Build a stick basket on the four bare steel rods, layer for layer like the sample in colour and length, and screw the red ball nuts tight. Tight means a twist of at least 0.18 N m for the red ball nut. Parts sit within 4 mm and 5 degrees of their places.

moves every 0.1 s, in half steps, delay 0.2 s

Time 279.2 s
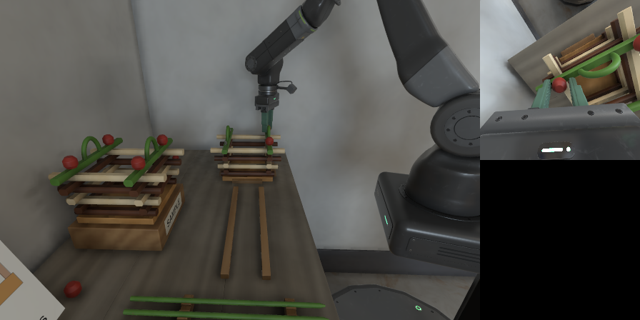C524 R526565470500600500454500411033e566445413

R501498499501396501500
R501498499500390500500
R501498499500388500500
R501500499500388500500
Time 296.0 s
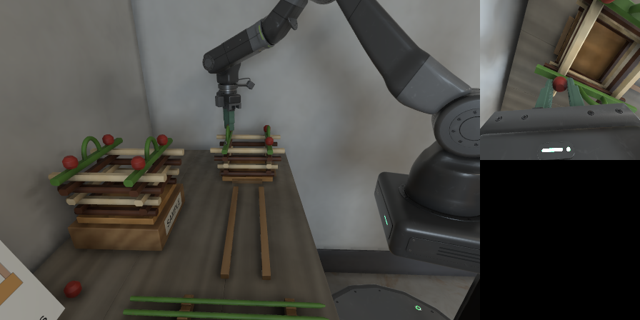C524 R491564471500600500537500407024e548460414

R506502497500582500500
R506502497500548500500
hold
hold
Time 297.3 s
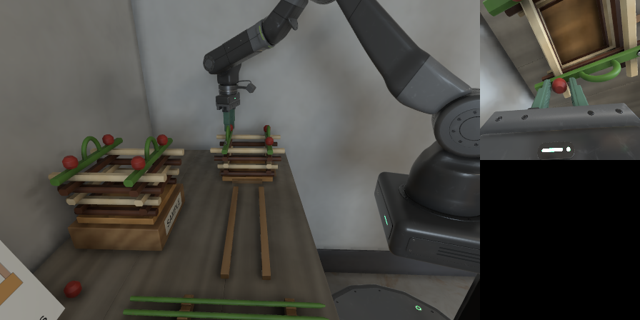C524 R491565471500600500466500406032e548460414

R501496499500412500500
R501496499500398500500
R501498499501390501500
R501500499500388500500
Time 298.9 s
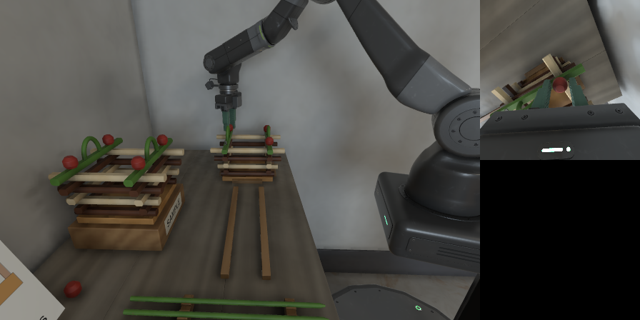C524 R491564471500600500539500592032e548460414

R501498499501388501500
R501498499501388501500
R501498499501388499500
R500498497501390499500
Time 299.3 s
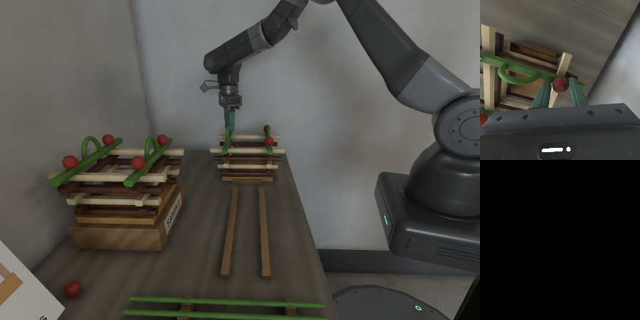C524 R491565471500600500455500589032e548460414

R501498496500390500500
R503498497500388500500
R501498499500388500500
R500498500500388500500
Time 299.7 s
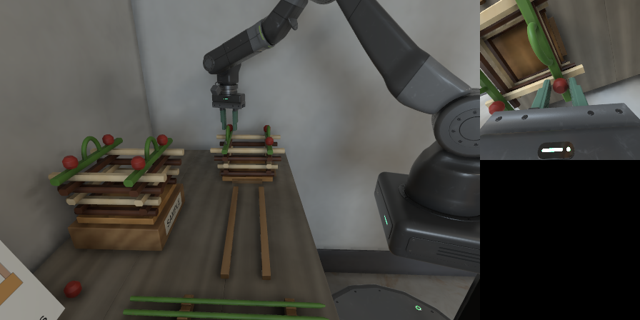C524 R491565471500600500403500524032e548460414

R501498499500396500500
R501498499500410500500
R501498499500436500481
R501498499499472501500
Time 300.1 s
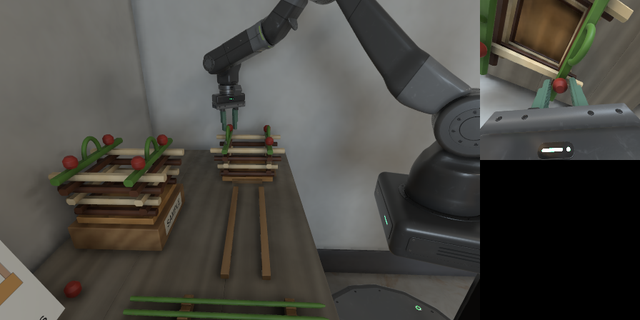C524 R491565471501600500416500446032e548460414

hold
hold
hold
hold
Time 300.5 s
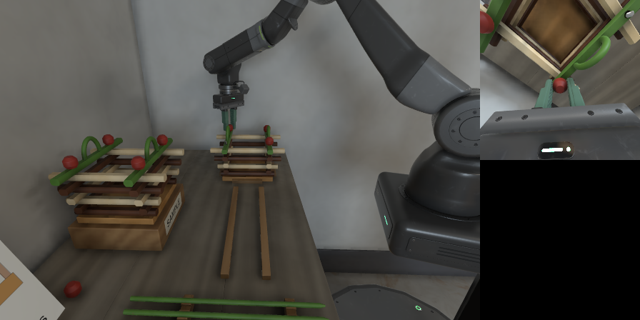C524 R491565471500600500429500430025e548460414

R501498499501520501500
R501498499501558501500
R501498499500588500500
R501498499500604500500
R501498499500610500500
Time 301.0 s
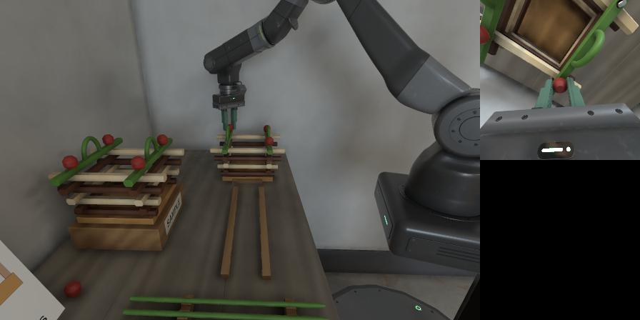C524 R491565471500600500416500446025e548460414

R501498499500612500500
R503498497500612500500
R503498497500612500500
R503498497500612500500
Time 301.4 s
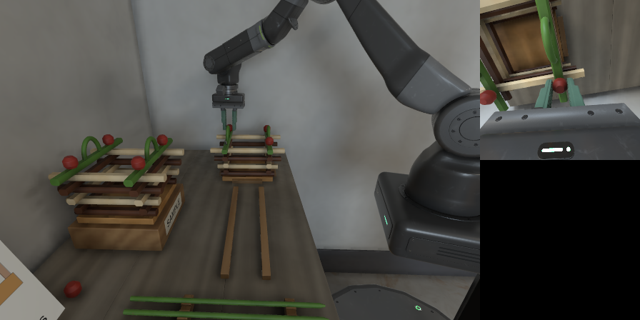C524 R491565471500600500403500526025e548460414

R503498497500612500500
R503498497500612500500
R503498497500612500500
R503498497500612500500
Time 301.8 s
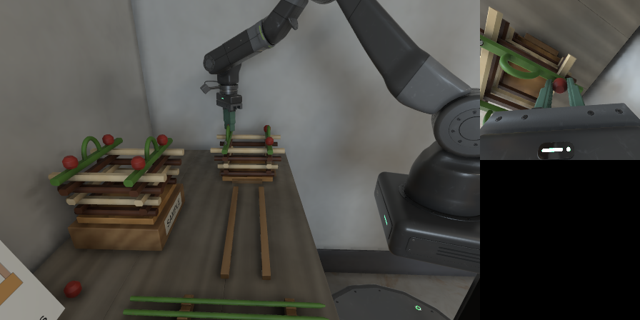C524 R491565472500600500457500590025e548460414

R503498497500612500500
R503498497499612501500
R503498497499612501500
R501498496500610500500
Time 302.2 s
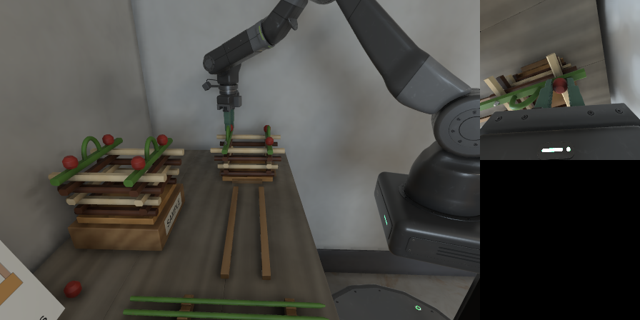C524 R491565472500600500541500591025e548460414

R501498496500610500500
R501498496500612500500
R501498496500612500500
R501498496499612501500
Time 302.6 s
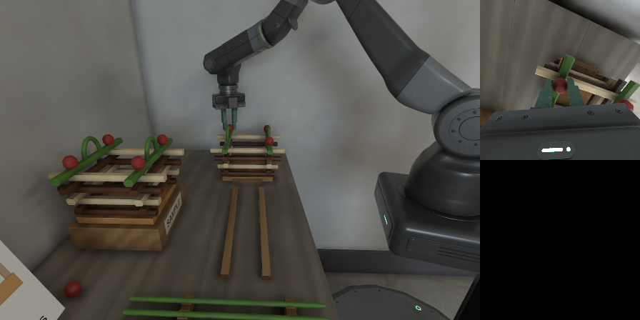C524 R491565472500600500596500529025e548460414

R501498496499612501500
R501498496500612500500
R501498496500612500500
R501498496500612500500
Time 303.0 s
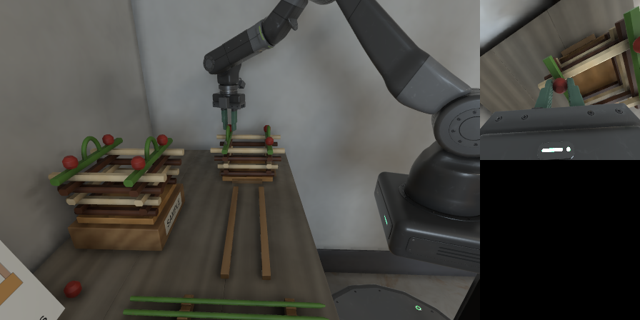C524 R491565472500600500584500446025e548460414

R501498496500612500500
R500498497500604500500
R500498497500590500500
R500498497500564500500
